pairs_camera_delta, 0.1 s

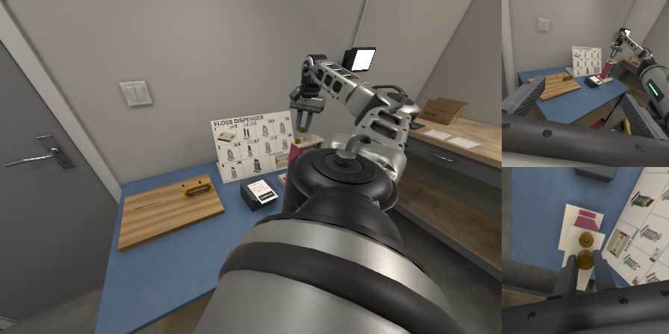R 200 -152 652, 0 80 60, -82 -35 46, 23. L -406 155 -103, 34 -43 84, 94 14 -31, 110. Base. Head -66 37. Camera 558, 0 -80 -60

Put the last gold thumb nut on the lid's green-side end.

R: position x=+47 y=-16 z=+18 rotation rx=+0.5 ry=-1.7 rz=-1.9 grip=-4 | L: position x=+0 y=+0 z=+0 | base forward=+0 left=+0 turn_left=+0.0 | head pan=+0.1 tilt=+0.0
